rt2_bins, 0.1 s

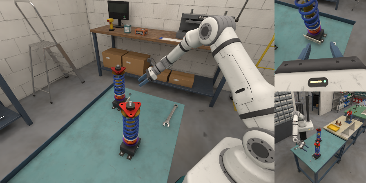R 729 -20 168, 36 66 -66, 87 -50 -2, 58. Camera 112 446 652, 66 -47 -59, -56 -82 3

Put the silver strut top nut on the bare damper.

0 143 124 116 130 127 131 120
